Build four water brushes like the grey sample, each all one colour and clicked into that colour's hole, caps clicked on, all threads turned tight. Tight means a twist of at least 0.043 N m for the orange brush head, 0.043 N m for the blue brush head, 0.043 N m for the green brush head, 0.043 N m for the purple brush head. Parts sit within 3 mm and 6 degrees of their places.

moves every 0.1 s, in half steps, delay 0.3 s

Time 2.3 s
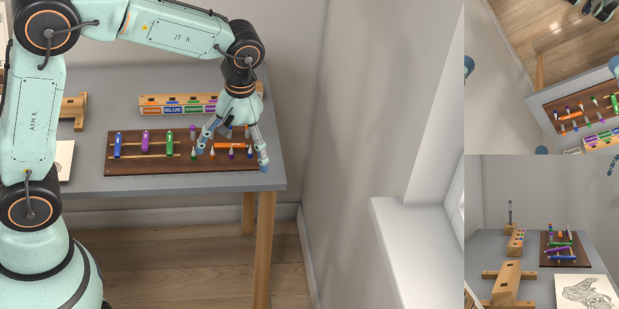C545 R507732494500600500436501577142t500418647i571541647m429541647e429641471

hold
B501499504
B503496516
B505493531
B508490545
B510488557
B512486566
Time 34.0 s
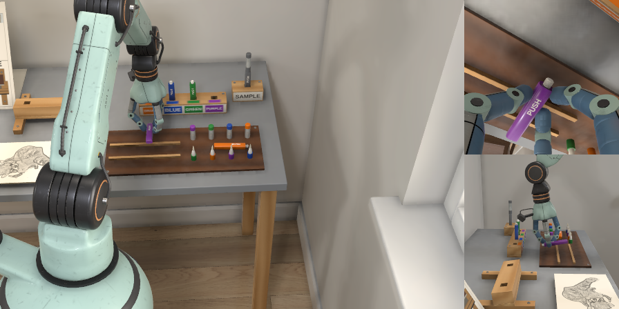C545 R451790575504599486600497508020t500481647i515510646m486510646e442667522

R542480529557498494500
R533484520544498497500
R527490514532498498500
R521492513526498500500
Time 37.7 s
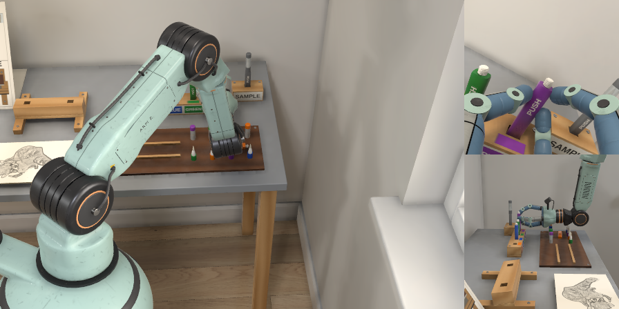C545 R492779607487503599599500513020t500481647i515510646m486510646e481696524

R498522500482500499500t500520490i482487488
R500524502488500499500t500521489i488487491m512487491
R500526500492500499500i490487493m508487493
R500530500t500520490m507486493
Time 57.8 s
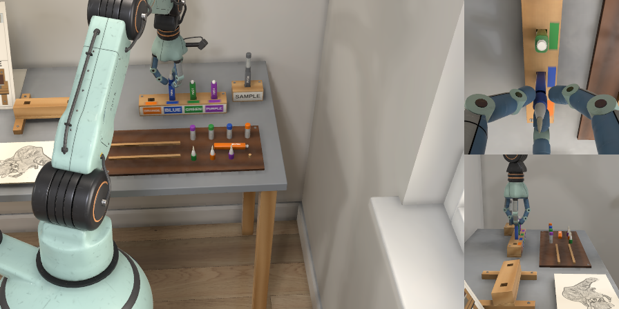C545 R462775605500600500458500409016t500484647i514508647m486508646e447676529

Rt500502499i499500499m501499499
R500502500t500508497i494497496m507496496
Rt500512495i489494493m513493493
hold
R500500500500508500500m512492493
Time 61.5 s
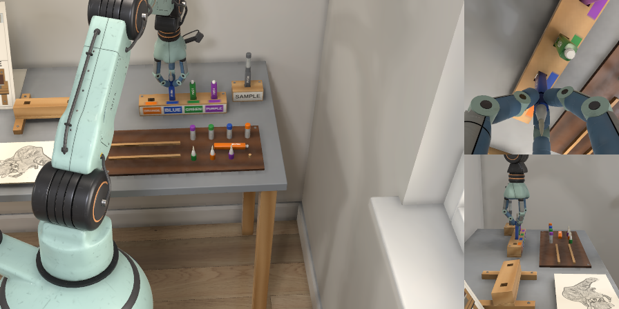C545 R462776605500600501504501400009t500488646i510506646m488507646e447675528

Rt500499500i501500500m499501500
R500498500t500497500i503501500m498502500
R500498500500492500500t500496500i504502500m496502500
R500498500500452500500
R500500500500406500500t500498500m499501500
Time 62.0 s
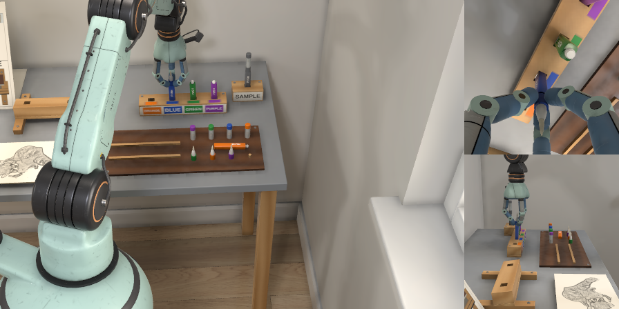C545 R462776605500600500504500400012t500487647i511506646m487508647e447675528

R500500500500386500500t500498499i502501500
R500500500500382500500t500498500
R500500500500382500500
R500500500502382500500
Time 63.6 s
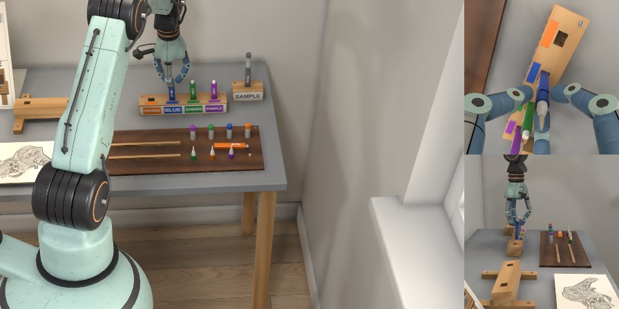C545 R462776605500600500495500600021t500481647i516509647m484510646e447675529

R500498500500380500500
R500500500500382500500
R500502500500382500500
R500500500502382500500
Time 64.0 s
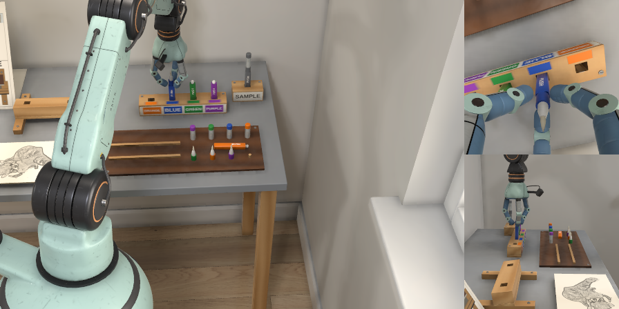C545 R462776605500600500419500559021t500481647i516509647m484510646e447675528

R500500500502382500500
R500500500500382500500
R500500500500382500500
R500500500502390500500
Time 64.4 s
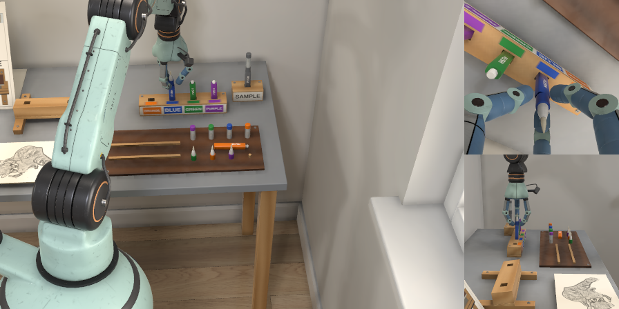C545 R462776605500600500404500474021t500481647i516509647m484510646e447675529

R500500500502432500500
hold
hold
hold
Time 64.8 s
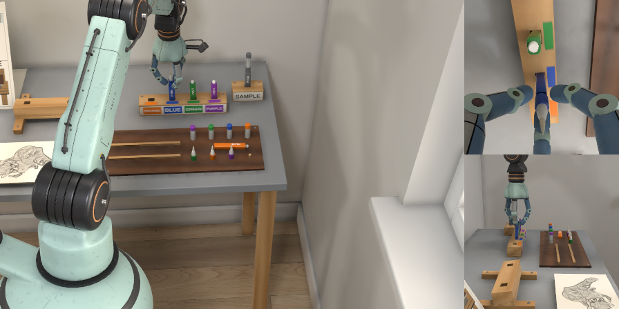C545 R462776605500600500453500412021t500481647i516509647m484510646e447675529

Rt500505500i495497500m504497500
hold
Rt500505500i495497500m504497500
Rt500505500i495497500m500499500
Rt500501500i495497500
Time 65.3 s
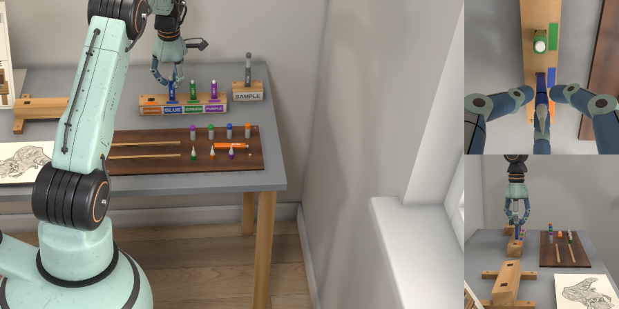C545 R462776605500600500457500410017t500484647i514508647m486509647e447675528

Rt500503498i495497497m505497497
Rt500508496i490494494m512493494
Rt500510495i489493492m514492493
R500500500500526500500m513493493
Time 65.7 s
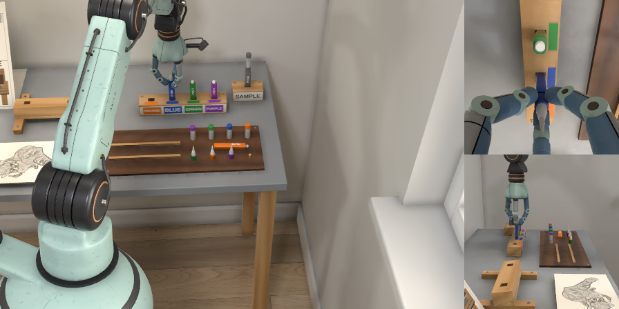C545 R462776605500600500457500410012t500486647i511506648m486508647e447675528

R500502500500574500500i489494493
R500502500498606500500
R500502500498616500500t500510495i487494492m513492493
R500502500498620500500t500511494i485494491m514490492
R500500500500618500500t500512494i483493490m515489491
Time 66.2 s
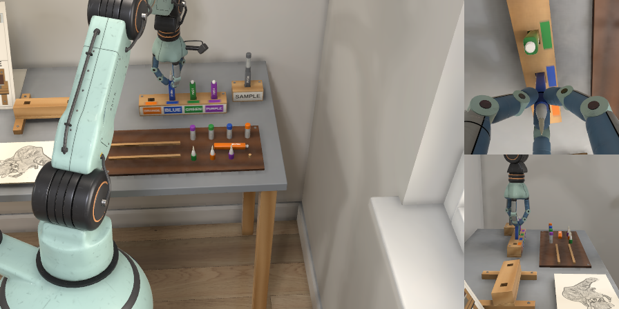C545 R462776605500600501436500423010t500487647i510505647m488507646e447675528

R500500500500618500500
R500500500498618500500t500512494i483494490
R500500500498618500500m515488490
R502500500500618500500
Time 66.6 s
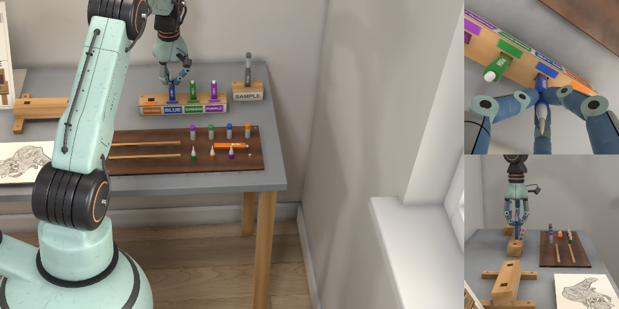C545 R462776605500600500400500501009t500488646i511505646m489508646e447675529

R502500500500618500500
R500500500498620500500
R500500500498620500500
R500500500500618500500
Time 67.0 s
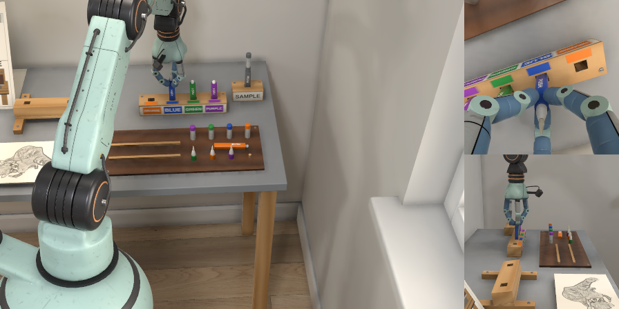C545 R462776605500600500438500578009t500488646i511505646m489508646e447675529

R500500500500618500500i482495490m514487490
R500500500500618500500
R500500500498618500500
R500500500498618500500
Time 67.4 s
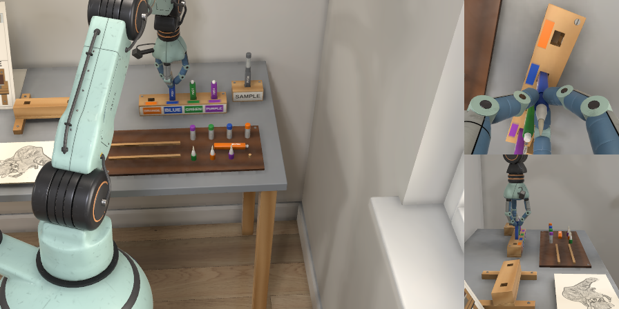C545 R462776605500600500523500597009t500488646i510505646m489508646e447676529

R502500500500618500500
R500500500500618500500
R500500498500618500500
R500500500500618500500
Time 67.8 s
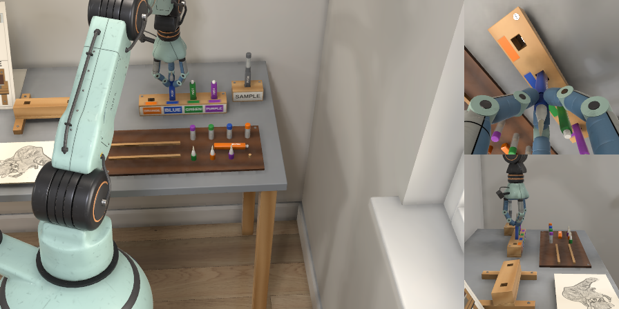C545 R462776605500600499590500544009t500488646i510506646m488507646e447676529

R500500500498618500500
R500500500498618500500
R500500500500618498500
R500500500500618498500m516490490
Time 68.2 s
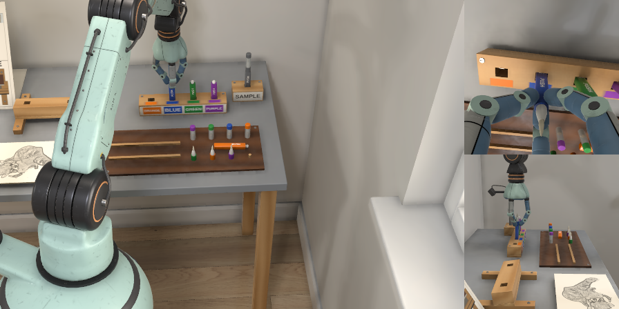C545 R462776605499600500590501457009t500488646i510506646m488506646e447676529

R498500500500592500500
R498500500500546500500i485492490m517492490
R500500500
hold
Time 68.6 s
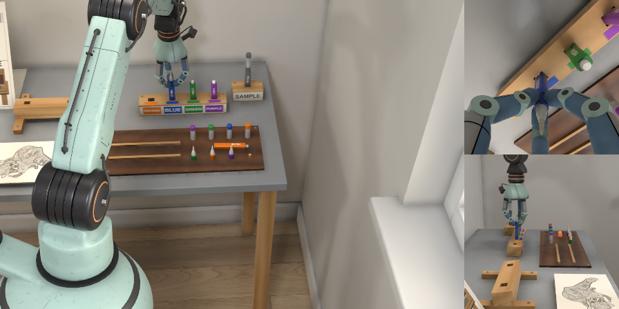C545 R462776605500600500524500403009t500488646i509507646m487505646e447676529

hold
Rt500506497i492495496m509496496
R500498500t500499500i500500501m501500500
Rt500498500i502501500m498501500
R500498500500492500500t500496500i503502500m497502500
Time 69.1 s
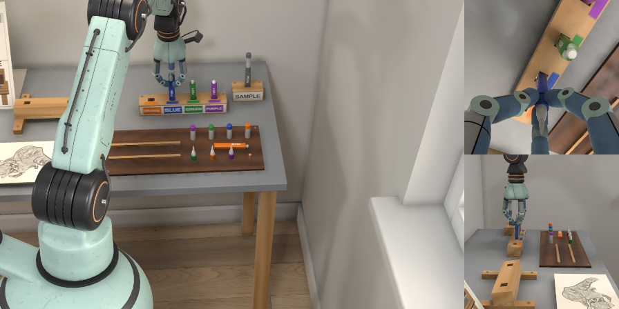C545 R462776605500600500504500400009t500488646i509507646m487505646e447676529

R500498500500452500500i503502499m497501499
R500498500500412500500t500497500
R500500500500392500500i503501500m499501500
R500502500500388500500m500502500
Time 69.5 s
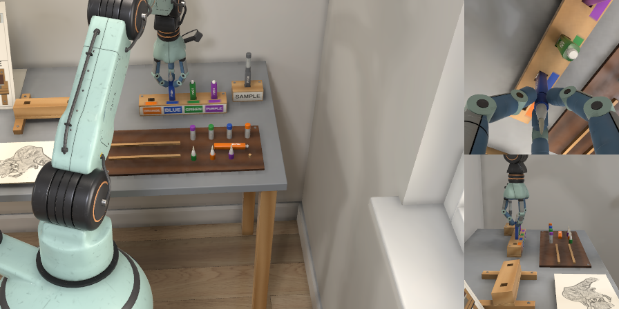C545 R462776605500600500511500401015t500485646i512508647m485507647e447675529

R500502500500388500500t500499500i502500500
R500500500500388502500
R500500500500386502500i501500500
R500500500502388500500
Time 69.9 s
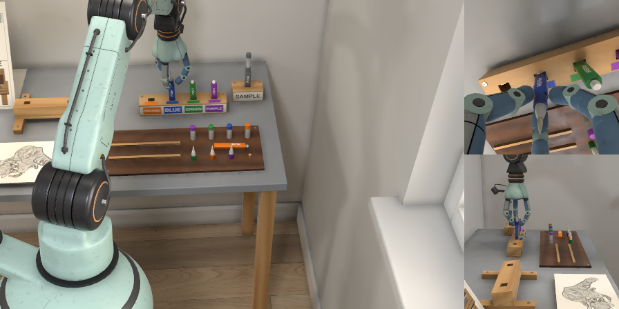C545 R462776605500600500579500439020t500482646i515510646m483508646e447676529

R500500500502388500500
R500500500500388500500
R500502500500388500500
R500500500500388500500
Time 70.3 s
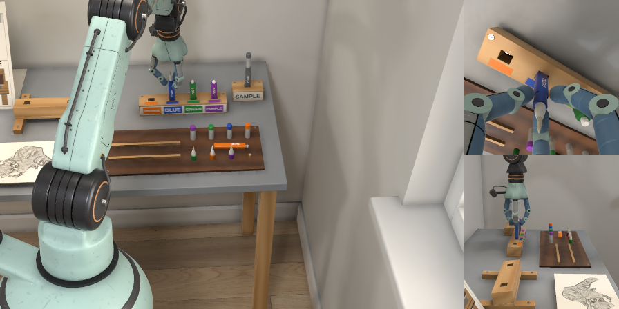C545 R462776605500600500598500519021t500482646i515509646m484509646e447676529

R500500500500388500500
R500500500500396500500
R500500500500434500500
hold
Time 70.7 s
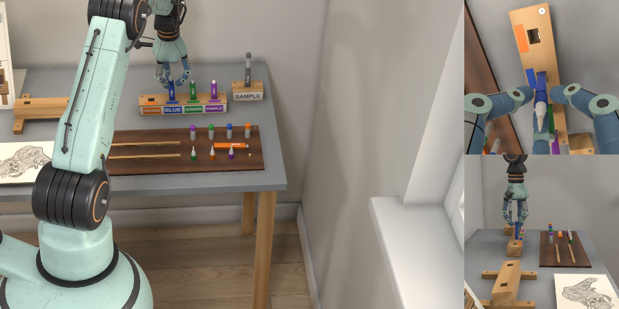C545 R462776605500600500551500586021t500482646i515509646m484509646e447676529

R500500500500496500500
hold
hold
Rt500505500i496497500m504498500
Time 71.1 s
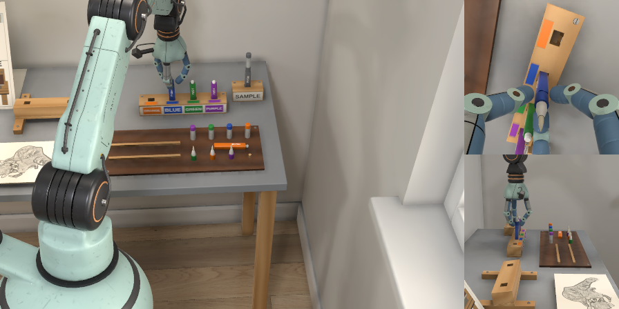C545 R462776605500600500513500599021t500482646i515509646m484509646e447676529

hold
hold
Rt500503500i496497500m504498500
Rt500499500i501500500m504498500
Rt500499500
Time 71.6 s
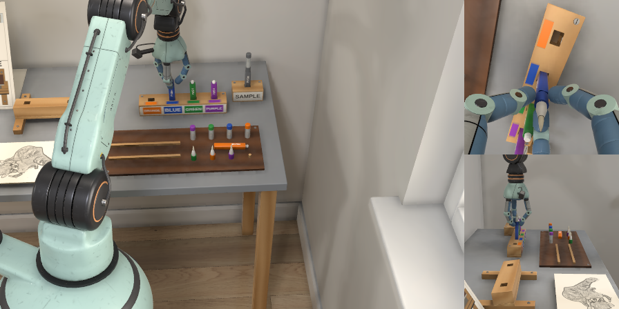C545 R462776605500600500513500599015t500485647i513508647m486508646e447676529

Rt500503499i496498498m502499499
Rt500507497i491495496m506497496
R500500500500508500500t500508497i490494496m507496496
R500502500500544500500t500508497i490494495m509495495
R500502500500580500500t500508496i489494494
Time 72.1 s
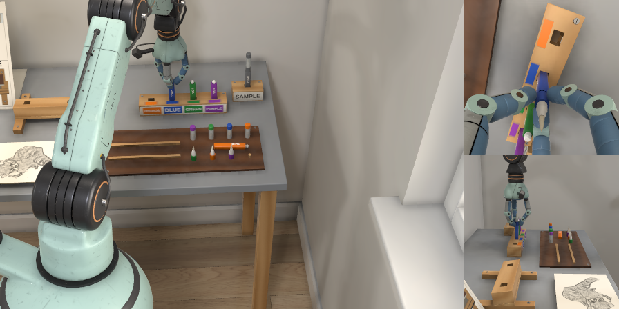C545 R462776605500600500513500599013t500485647i513508647m489506647e447676529

R500502500500598500500t500508496m510495495
R500502500500602500500t500509496i487493493m511495494
R500500500500602500500t500510495i486492492m512494493
R500500500500602500500i486491492m513494493
